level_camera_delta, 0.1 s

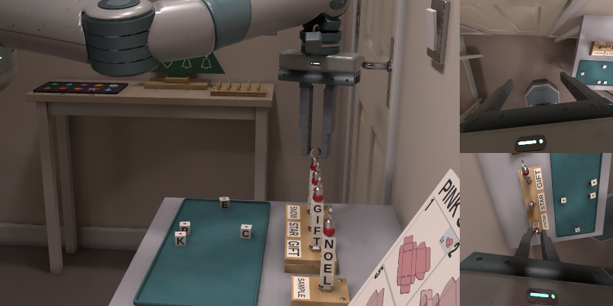R 150 324 1079, 0 100 0, -92 0 40, 24. L 80 154 1449, 0 100 0, 9 0 -100, 128. Camera 468, 0 29 96, 100 0 0

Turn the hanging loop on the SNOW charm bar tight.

R500499500500426500500 L500500500500500500500
